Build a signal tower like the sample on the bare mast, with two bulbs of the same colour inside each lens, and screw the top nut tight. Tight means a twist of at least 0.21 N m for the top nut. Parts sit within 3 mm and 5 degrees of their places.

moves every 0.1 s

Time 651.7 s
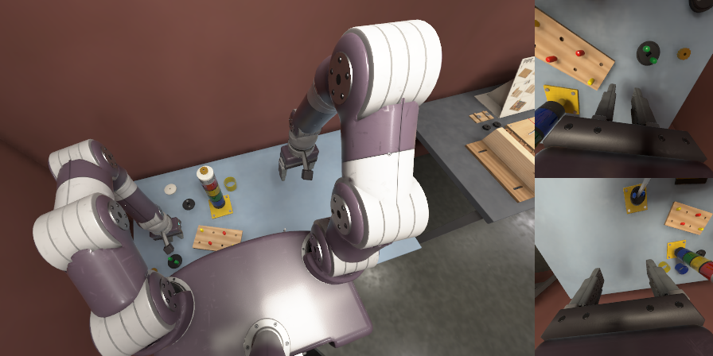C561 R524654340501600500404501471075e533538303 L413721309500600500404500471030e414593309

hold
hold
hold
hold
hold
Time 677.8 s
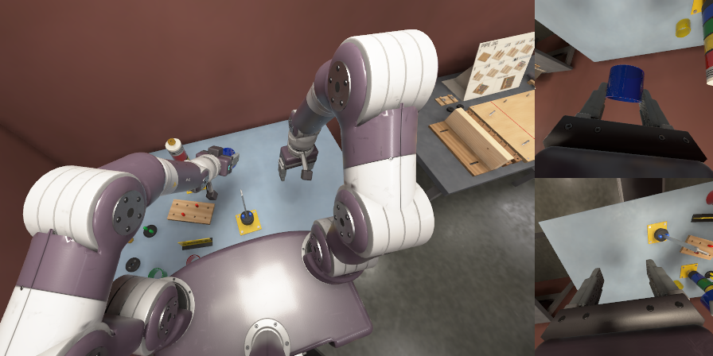C561 R523655341500600500404500471075e530540304 L468652360520564574404500526057e450560275

B473484499
B483490500
hold
hold
hold
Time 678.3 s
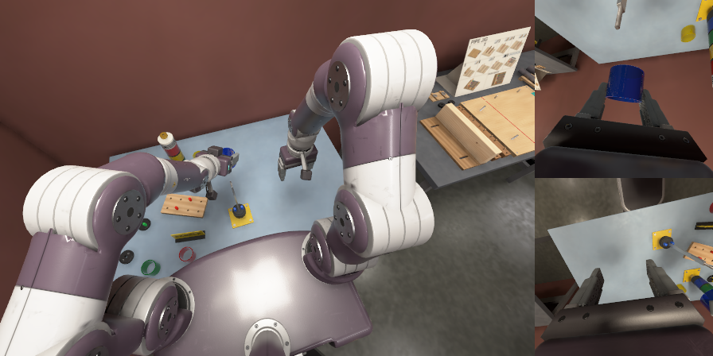C561 R523655341500600500404500471075e530540304 L467652360520565574404500526057e450560275

hold
hold
hold
hold
hold
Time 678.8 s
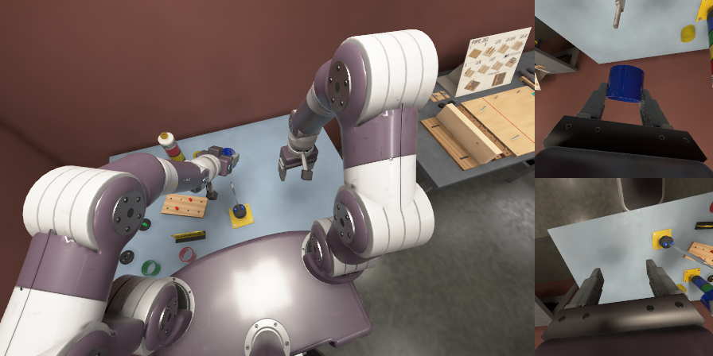C561 R523655341500600500404500471075e531540303 L468652360520565574404500526057e450560275

hold
L497485502500501500500
L495470505500503500500
L494457508500504500500
L494450511500505500500
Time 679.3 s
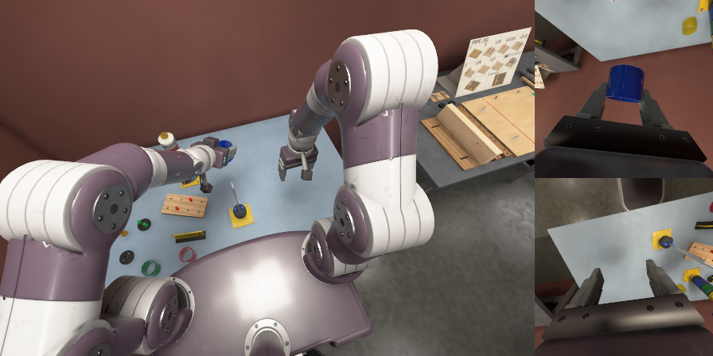C561 R523655341500600500404500471075e531540303 L466641362523564573405500530057e449553273

L495446512500505500500
L498445513500505500500
L502445512500505500500
L505445510500504500500
L511446506
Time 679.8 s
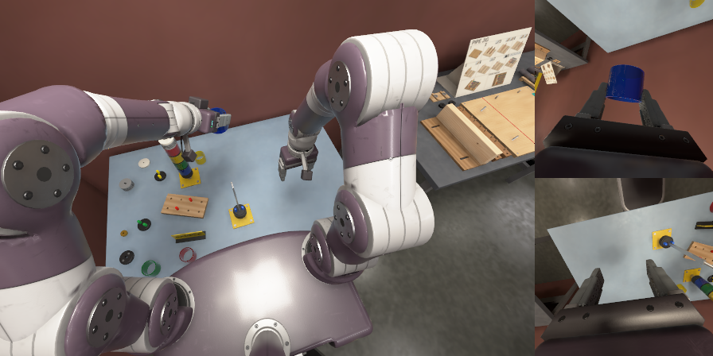C561 R523656341500600500404500471075e531540303 L466613368529565570408500538057e448534271

L517449503500501499500
L523459497501499499500
L526473491501497500500
L526493485500495500500
L522514481500494500500
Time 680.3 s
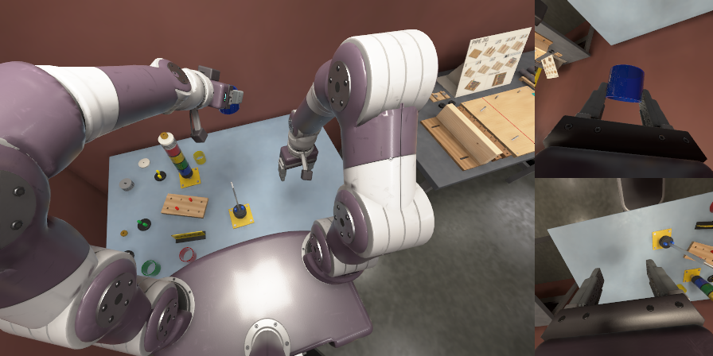C561 R523655341500600500404500471075e531540303 L477597365526565572406500534057e450530263

L515531478500494499500
L506543478500494500500
L496549480500495500500
L490551482500496500500
L485551483499497499500
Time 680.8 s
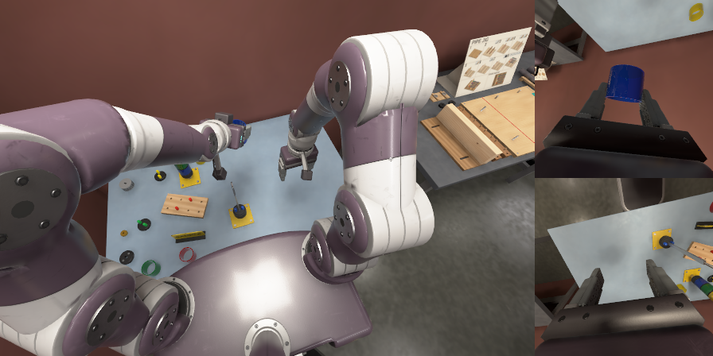C561 R523655341500600500404500471075e531540303 L479619356519564574403500525057e453532267

L481550485
L480550486500499500500
L480548486
L487543485500500501500
L495539485500501500500
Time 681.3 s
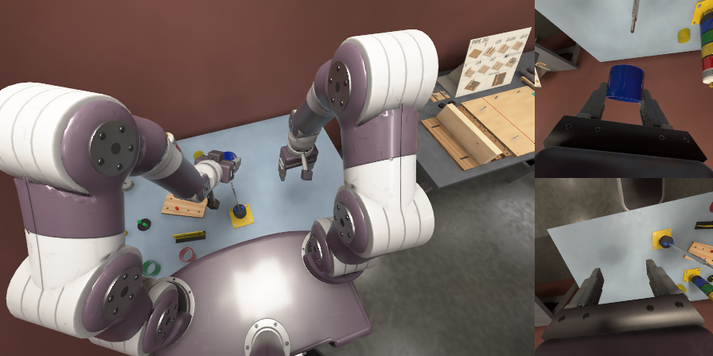C561 R523655341500600500404500471075e531540303 L471645348518565574403500524057e456542285

L499543489500501500500
L500549495500501500500
L500553498
L499554499
L499555498
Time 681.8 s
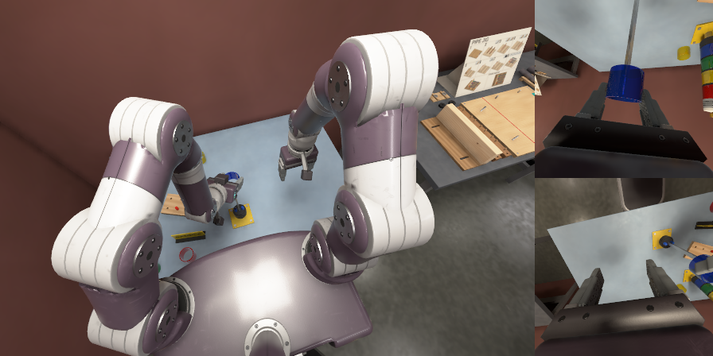C561 R523655341500600500404500471075e531540303 L471671346520565574403501525057e460565306

L499555498
L500554498
L500554498
Re500500502 L499551498e501552497
L499547498
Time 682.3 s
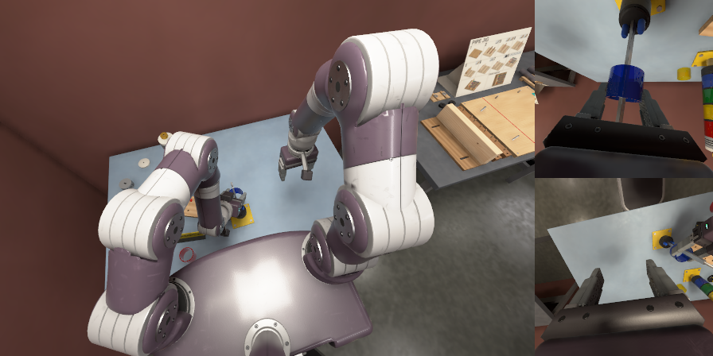C561 R523655341500600500404500471075e531540303 L471700346520564574403501525057e463596315

L499534498
L499521498
L500510499
hold
hold
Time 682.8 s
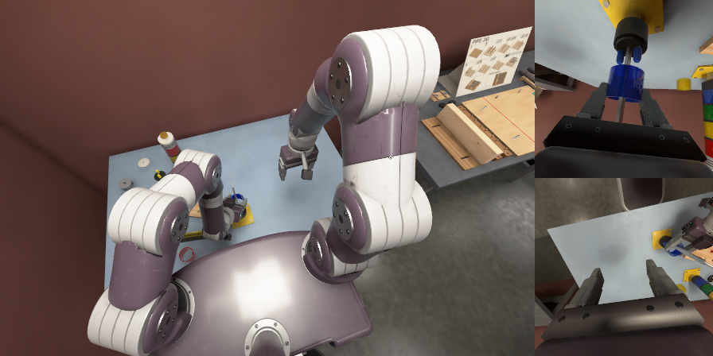C561 R523655341500600500404500471075e531539303 L471711345519565574403501525057e463606314

hold
hold
L500509496
L500518493
L500521493
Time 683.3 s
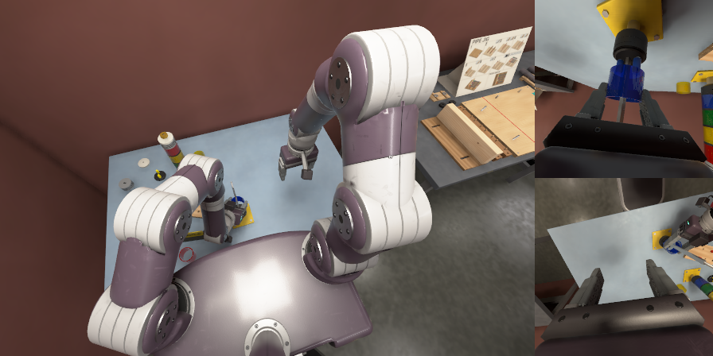C561 R523655341500600500404500471075e531539303 L471716344519565574403501525057e463610314

L500519496
L499515498
L499510499
L500505499
hold
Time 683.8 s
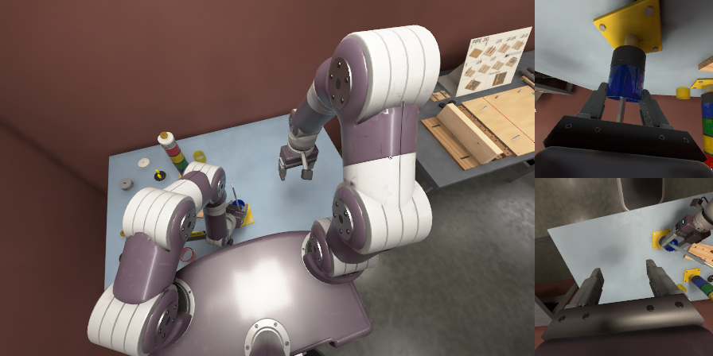C561 R523655341500600500404500471075e531539303 L471722344519564574403500525057e463617314

hold
hold
L500501498500500501519
hold
L500500499500500500500
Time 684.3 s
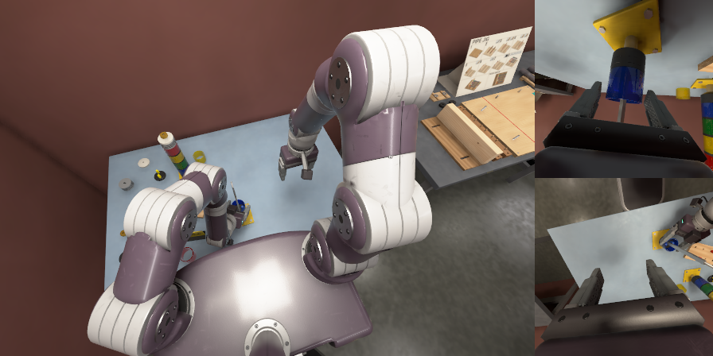C561 R523655341500600500404500471075e531539303 L471722344519565574403500525076e464618313

hold
L498494494
L496486486
L493482480499499501500
L491482479497497501500
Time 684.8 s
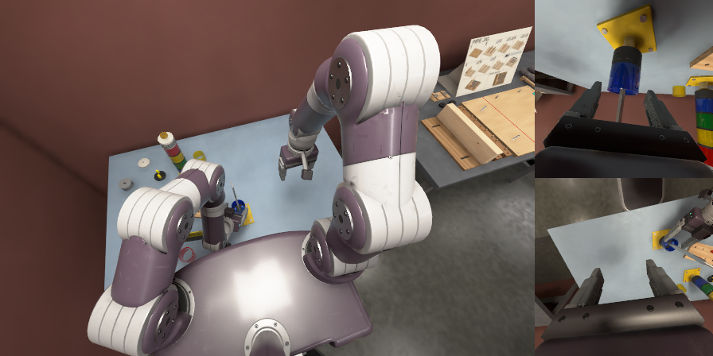C561 R523655341500600500404500471075e531539303 L469717338518566573403500524076e463614313

L483483479493494501500
L472482480490491502500
L462484484488488502460
L456490491487487501460
L455497499487487501460
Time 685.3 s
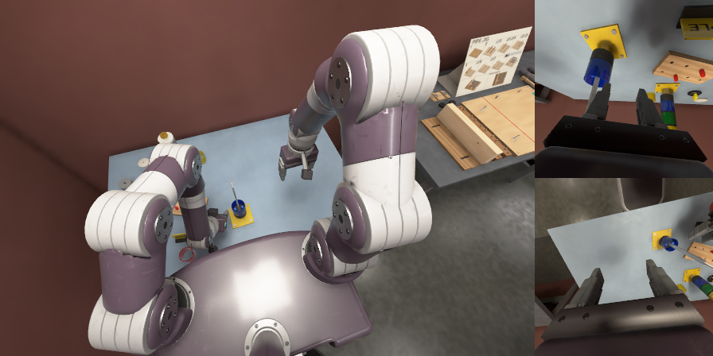C561 R523655341500600500404500471075e531539303 L451710331504580561400501506036e453599314

L456504504487487501484
L457508509487487500500
L457511513486487499500
L458514515486487499500
L458516516486488498500
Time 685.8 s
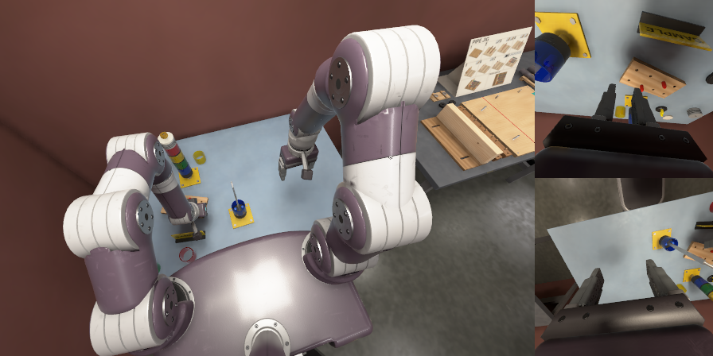C561 R523655341500600500404500471075e531539303 L429716337494592539401501483030e435594316

L458517516486488498500
L458518516485488497500
L460519516485489496500
Re500500502 L458520516486489496500e473525506
Re500500503 L460519514487490496500e475528505
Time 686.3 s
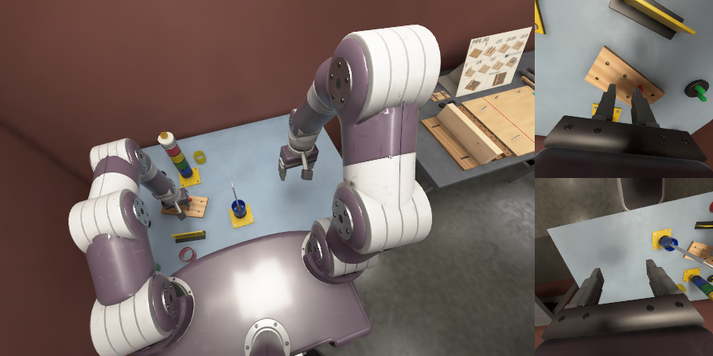C561 R523655341500600500404500471075e531539303 L408727346495599512407500463030e420603319

L465516511489492495500
L472512508491494496500
L482507505494496498500
L490503502
L496501500
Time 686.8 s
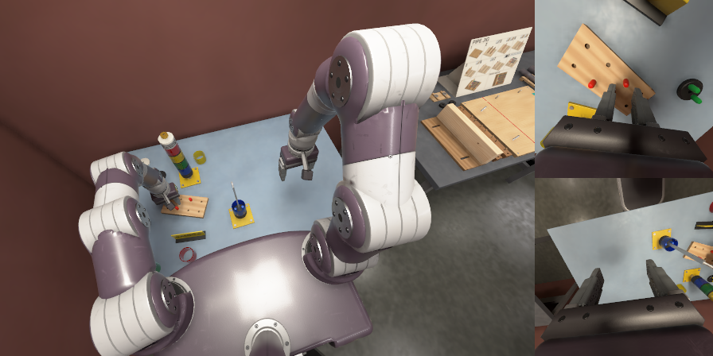C561 R524655341500600500404500471075e531539303 L397732349500600500410500456030e413614318

L500500500500500500500
hold
hold
hold
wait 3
L501498499
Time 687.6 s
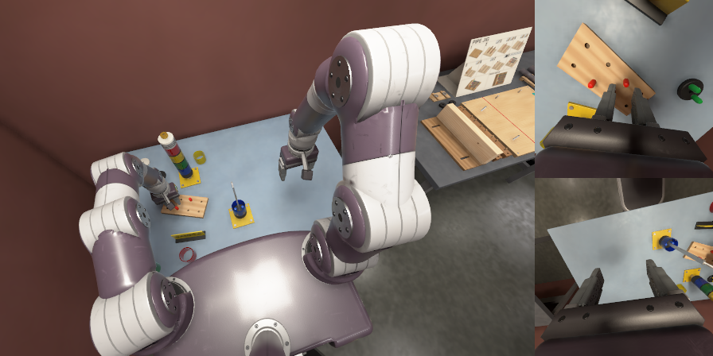C561 R524655341500600500404500471075e531539303 L397732349500600500410500456030e413615318

hold
hold
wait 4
L499508497
L498517495
L499520496
